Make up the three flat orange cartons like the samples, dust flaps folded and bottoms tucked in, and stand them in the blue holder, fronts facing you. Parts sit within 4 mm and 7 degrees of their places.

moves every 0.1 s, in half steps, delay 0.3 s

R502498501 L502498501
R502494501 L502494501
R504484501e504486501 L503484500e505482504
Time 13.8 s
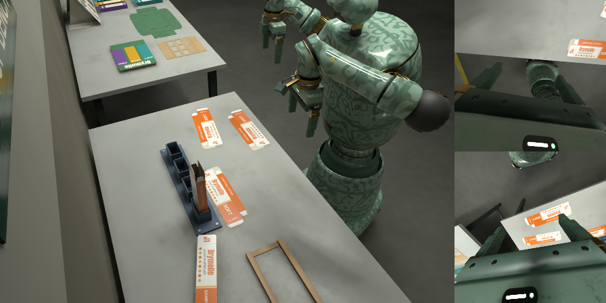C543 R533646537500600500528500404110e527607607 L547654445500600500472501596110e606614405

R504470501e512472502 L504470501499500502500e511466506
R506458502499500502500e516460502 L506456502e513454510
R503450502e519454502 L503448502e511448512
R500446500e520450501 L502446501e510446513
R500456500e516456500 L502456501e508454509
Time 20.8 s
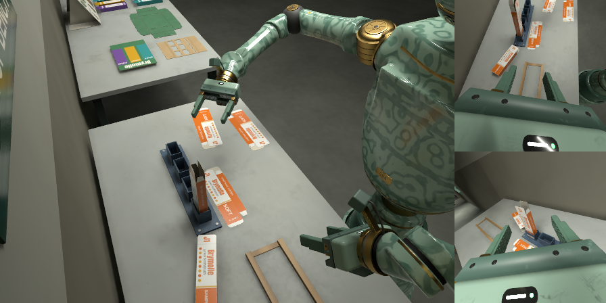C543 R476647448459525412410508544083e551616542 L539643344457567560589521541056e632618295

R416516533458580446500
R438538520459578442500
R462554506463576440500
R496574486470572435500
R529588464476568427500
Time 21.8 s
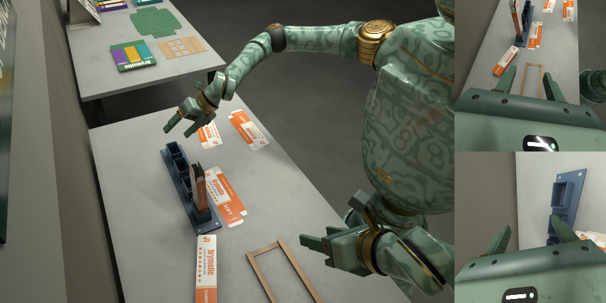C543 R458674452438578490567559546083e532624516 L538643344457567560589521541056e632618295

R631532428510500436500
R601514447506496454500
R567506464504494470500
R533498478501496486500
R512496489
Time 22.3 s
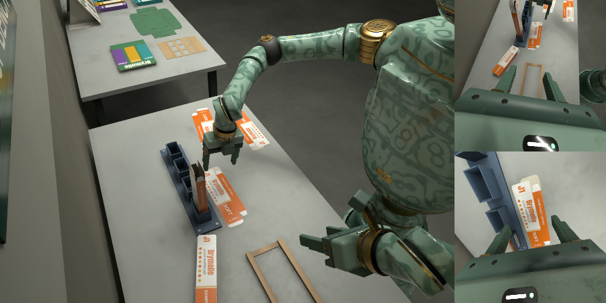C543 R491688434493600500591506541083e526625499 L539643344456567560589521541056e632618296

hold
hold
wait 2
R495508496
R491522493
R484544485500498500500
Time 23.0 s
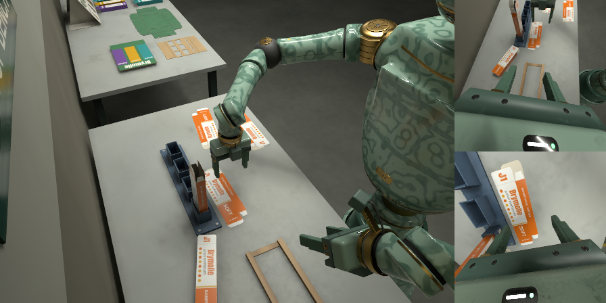C543 R496688432500600500591500542083e526625496 L539643344456567560589521541056e632618296

R478558480
R476566481
R481564485499498502500
R490550490
R497532495
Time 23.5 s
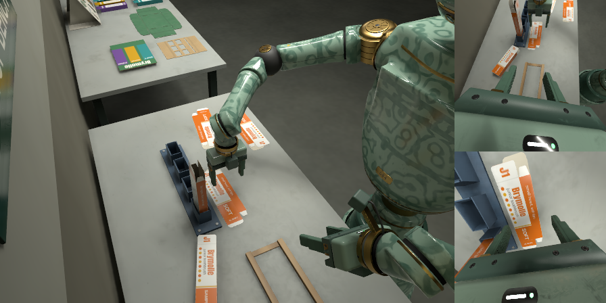C543 R491698428500600500590500543083e526631489 L539643344456567560589521541056e632618296

R500514500
hold
hold
R500500500
hold
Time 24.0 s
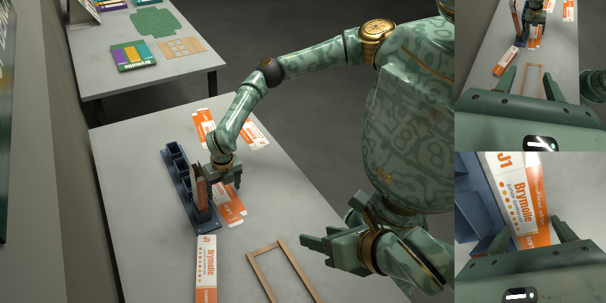C543 R489708427500600500590500544083e527636485 L539643344456567560589521541056e632618296

hold
R500504500
R502508501
R503512500
R503514500
R500512500
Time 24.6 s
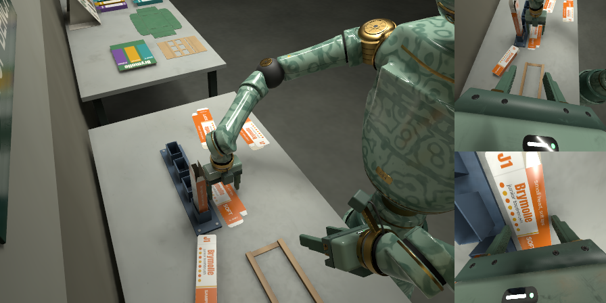C543 R489709427499600500590501544083e527636485 L539643344456567560589521541056e632618296

R500508500
hold
hold
R500504500
hold
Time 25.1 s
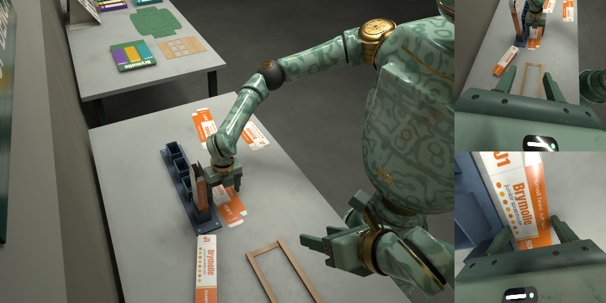C543 R489711427499600500590501544083e528637485 L539643344456567560589521541056e632618296

R500504500501500498493
hold
hold
hold
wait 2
R500500500500500500500
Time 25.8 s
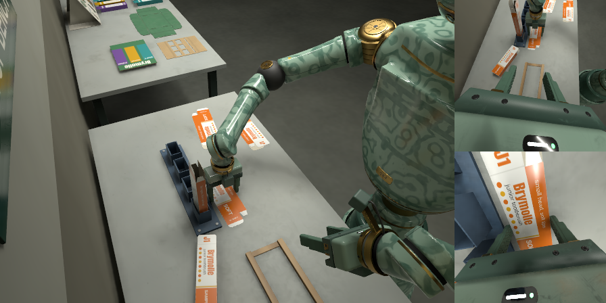C543 R489711427499600500590501544078e528637484 L539643344456567560589521541056e632618296

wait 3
R500500500500500500503
hold
R500500500500500500494
hold
hold
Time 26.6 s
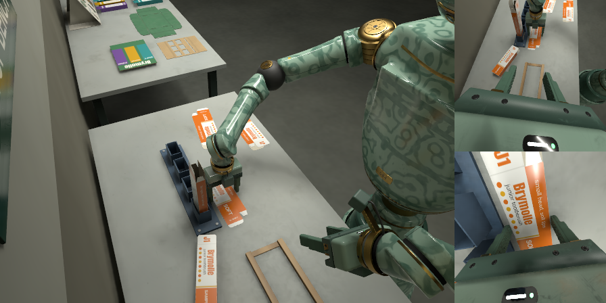C543 R489711427499600500590501544080e528637484 L539643344456567560589521541056e632618296

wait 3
R503494502
R506484502
R510462503500498500500
R517444501498496499500
R529432492496488499500
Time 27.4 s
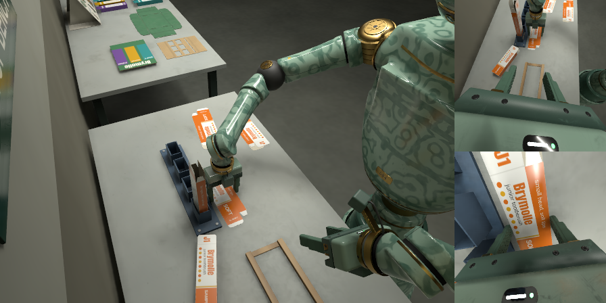C543 R489711427500600500590501544078e528637485 L539643344456567560589521541056e632618296

R541426481494478498500
R553424468491466498500
R562424460491456498500
R566426455490452500500
R563430456487454500500
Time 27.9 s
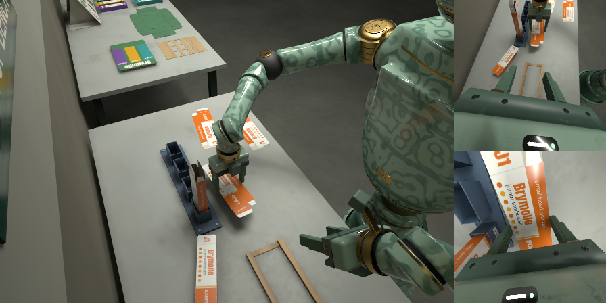C543 R497695424500600496584502554078e526629491 L539643344457567561589521541056e632618296

R556438455487458500500
R548446459487462500500
R541454461486464502500
R535460462488466503500
R529466464488470503500
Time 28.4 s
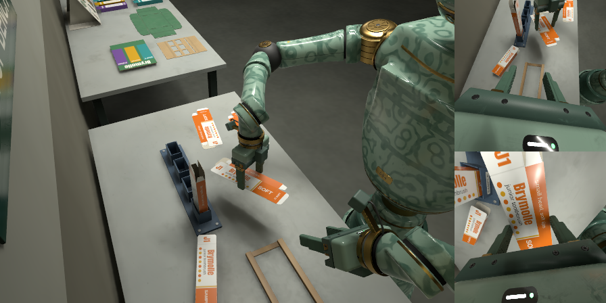C543 R512677413502599487556510582077e524624490 L539643344457567561589521541056e632618296

R522474466486474502500
R518476468485474503500
R518476468485474503500
R515480468485476503500
R509484469485478503500
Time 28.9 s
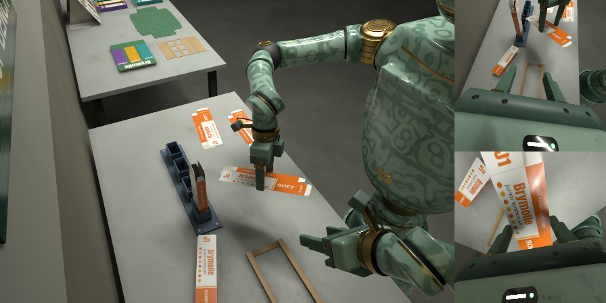C543 R520668403504597476531522593078e524624487 L539643344456567561589521541056e632618296

R508486468485478503500
R508486468482478504500
R509486469483478505500
R506486469482478506500
R503488467481478505500
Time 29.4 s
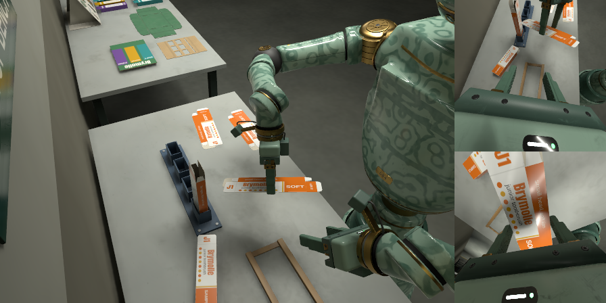C543 R523663394508593464509536593078e525627484 L539643344456567560589521541056e632618296

R502490466479478507500
R502490466478480508500
R503490464478480508500
R503490464478480508500
R500490467480480509500
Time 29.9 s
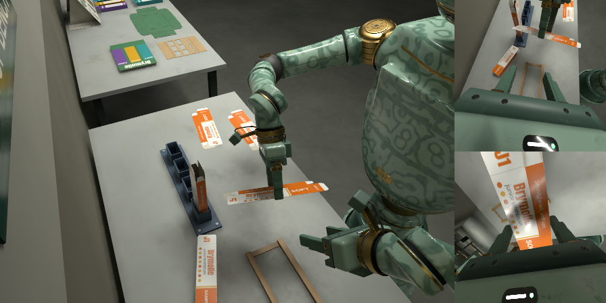C543 R523660386511586450488551585078e526633482 L539643344456567560589521541056e632618296

R500492467480480509500 L497504508
R502492468480482509500 L492510517
R502490471481484508500 L484520530
R500492474484486508500 L475530541
R499494479487490507500 L470534548
